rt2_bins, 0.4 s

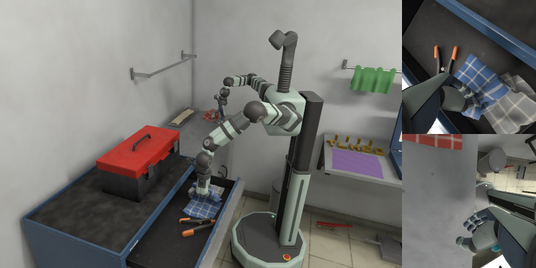R 399 -306 999, 72 36 -60, -64 2 -76, 24, tips 13 21 104, 18 57 105, 3 58 105, -11 58 102. L 478 401 943, -24 -63 -74, -26 -69 68, 0, tips 13 -29 106, 19 -40 105, 5 -43 107, -10 -38 102. Base. Camera 509 1427 1734, -1 -90 -44, -100 0 2

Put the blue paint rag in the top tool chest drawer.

0 128 128 128 128 128 128 177 128 128 128 128 128 128 128 128 128 128 128 128 132 138 117 111 135 128 255 128 128 128 128 128 128 128 128 128 128 128 128 128 128 128
